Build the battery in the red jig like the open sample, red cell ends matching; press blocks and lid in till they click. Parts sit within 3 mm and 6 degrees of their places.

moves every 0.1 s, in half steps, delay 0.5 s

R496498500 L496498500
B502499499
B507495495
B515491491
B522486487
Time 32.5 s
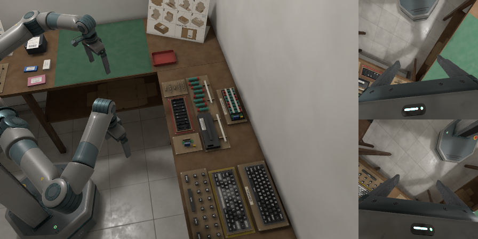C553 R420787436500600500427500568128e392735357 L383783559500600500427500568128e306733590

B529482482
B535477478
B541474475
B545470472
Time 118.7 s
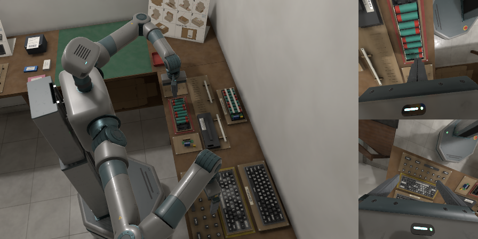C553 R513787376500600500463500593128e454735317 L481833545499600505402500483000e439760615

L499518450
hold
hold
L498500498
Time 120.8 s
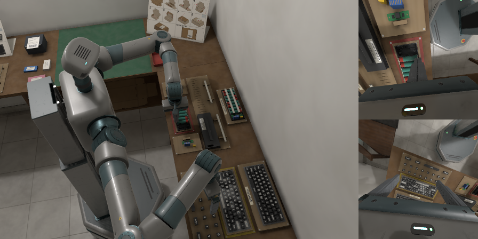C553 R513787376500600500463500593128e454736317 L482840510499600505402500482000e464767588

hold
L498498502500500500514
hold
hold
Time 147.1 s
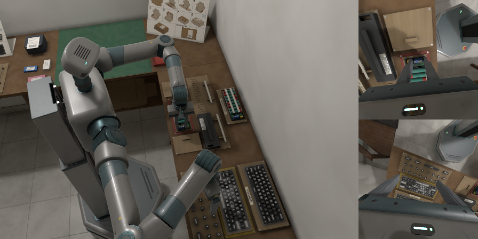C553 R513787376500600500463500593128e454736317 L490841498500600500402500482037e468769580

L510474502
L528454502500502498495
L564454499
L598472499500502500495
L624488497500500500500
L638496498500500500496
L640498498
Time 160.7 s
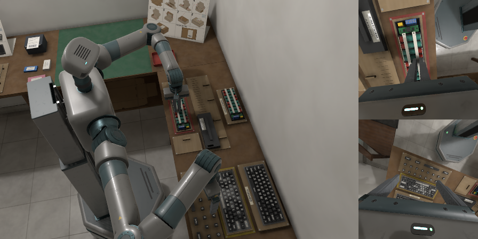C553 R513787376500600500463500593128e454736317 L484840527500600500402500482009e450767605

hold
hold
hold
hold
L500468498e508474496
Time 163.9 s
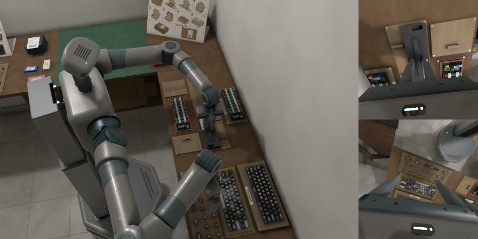C553 R513787376500600500463500593128e454735317 L526839493500600500401500483028e476765563

hold
hold
hold
hold
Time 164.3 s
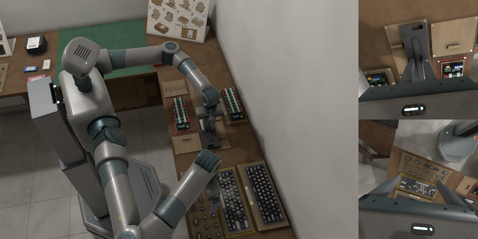C553 R513787376500600500463500593128e454735317 L526840493500600500401500483025e476766563

L496468502
L490440506
L466430526500500498500
L435442551
L409464573500498496500
L393480585
L387492589500500498500
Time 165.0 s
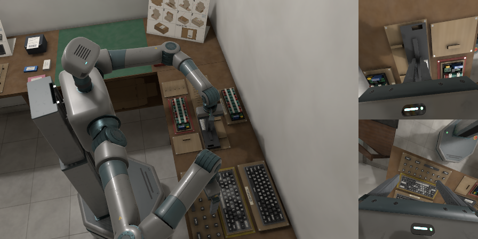C553 R513787376500600500463500593128e454735317 L526840493500600500401500483013e476766563

L383498591502500498500
L383500589502500498500
L387504587502500498500
L409516571
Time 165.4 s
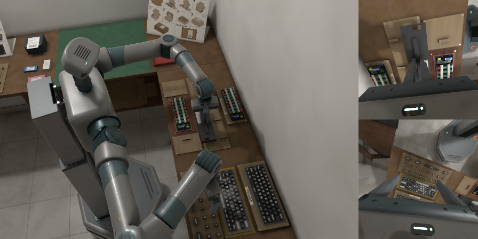C553 R513787376500600500463500593128e454735317 L518830499502600500401502483013e473760573

L435528551500500500500e455512551
L462526528
hold
hold
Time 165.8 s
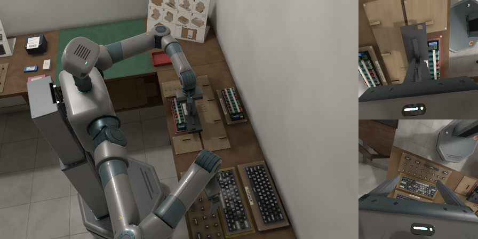C553 R513787376500600500463500593128e454735317 L500829514505600501402505483013e463760591

hold
hold
L496508502
L496516502
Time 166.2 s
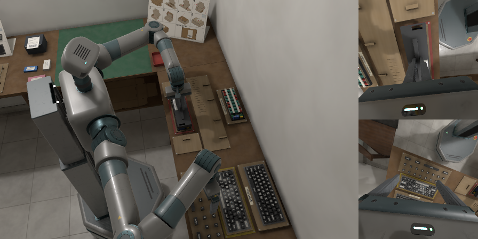C553 R513787376500600500463500593128e454735317 L489833523505600501402505483013e454762602

L498520500
L498518500
L498512500500500498500
L498506502
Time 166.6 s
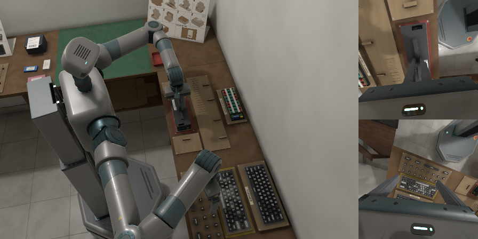C553 R513787376500600500463500593128e454735317 L488834524505600501402505483013e453762602

L500502502
L500500502500500502500
L502500502500500506500
L500502500498500510500
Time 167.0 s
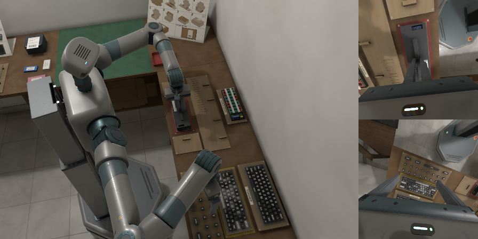C553 R513787376500600500463500593128e454735317 L488837524505600501402505483013e453764602

L500504500
L498504500498500506500
L496504500
L496506500
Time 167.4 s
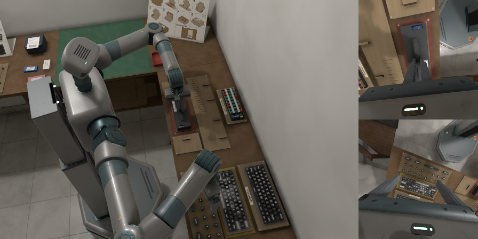C553 R513787376500600500463500593128e454735317 L488837524505600501402505483013e453764602

hold
hold
L498510502
L498520502
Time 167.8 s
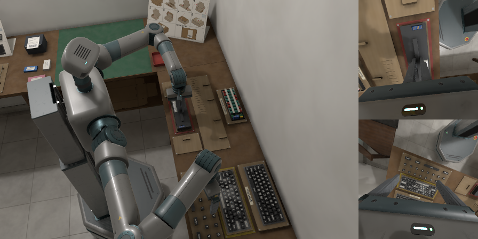C553 R513787376500600500463500593128e454735317 L488838524500600500402500483013e454765601

L498528502
L498534502
hold
L496528500
L496514500
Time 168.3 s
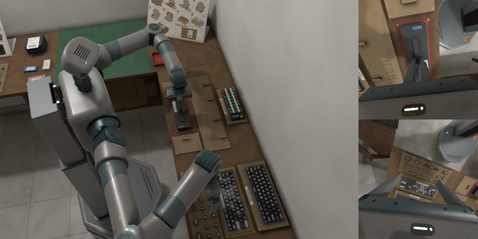C553 R513787376500600500463500593128e454735317 L488839524500600500402500483013e454765601

L496498500
L496494500
L496492500
hold
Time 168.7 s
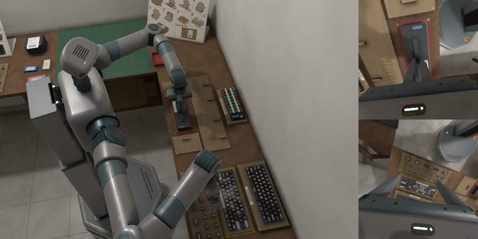C553 R513787376500600500463500593128e455735317 L488839524500600500402500483013e454766601

hold
hold
hold
hold
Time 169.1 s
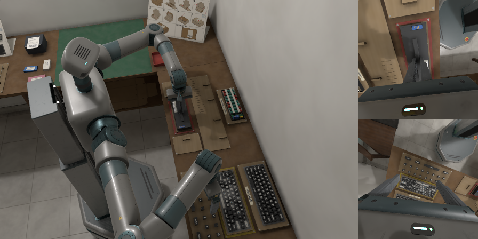C553 R513787376499600500463500593128e455736317 L488839524500600500402500483013e454766601

L498496502
L498500502500500500511
hold
hold
hold
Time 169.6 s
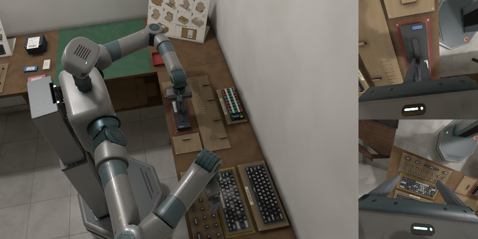C553 R513787376500600500463500593128e454735317 L488839524500600500402500483013e454765601

hold
hold
L498474500500500500520
L496446500500500500540
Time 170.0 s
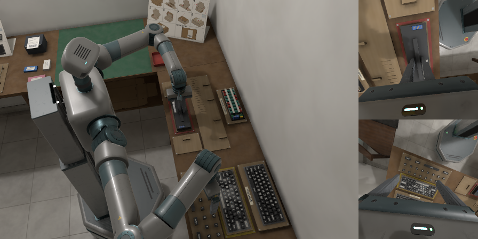C553 R513787376500600500463500593128e454735317 L488839524500600500402500483024e454765601

L494416500500500500540
L488398498500500500540
L482386498500500500535
L480384498500500500525e500424502
L480396498e500428500
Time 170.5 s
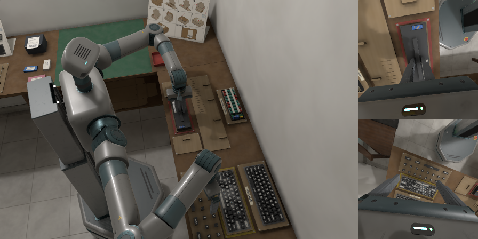C553 R513787376500600500463500593128e454735317 L488838524500600500402500483035e454765601

L482416498
L488446500
hold
hold
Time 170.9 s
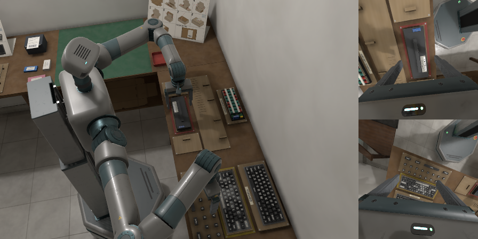C553 R513787376500600500463500593128e454735317 L487824524500600500402500483110e454756602

hold
hold
hold
hold
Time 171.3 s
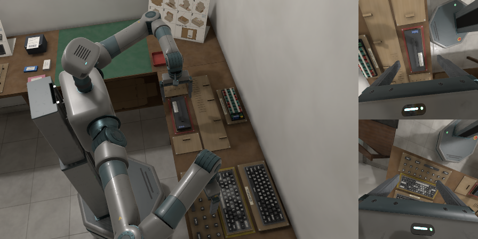C553 R513787376500600500463500593128e454736317 L485809523500600500402500483128e454746602

hold
hold
hold
hold
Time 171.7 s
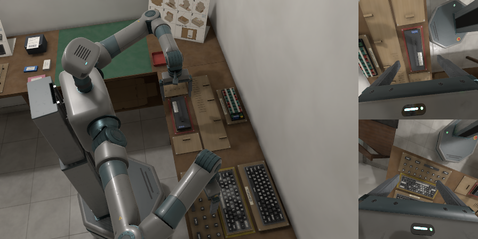C553 R513787376500600500463500593128e455736317 L484808523500600500402500483128e454745602

hold
hold
hold
hold
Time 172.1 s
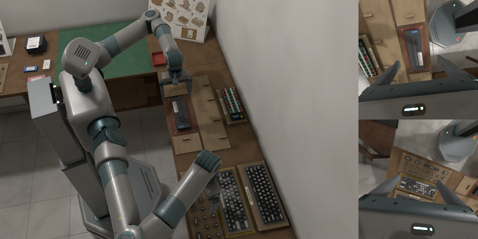C553 R513787376500600500463500593128e454736317 L484808523500600500402500483128e454745602

hold
hold
hold
hold
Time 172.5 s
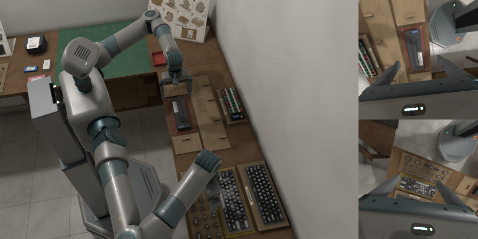C553 R513787376500600500463500593128e454736317 L484808523500600500402500483128e454745602

done
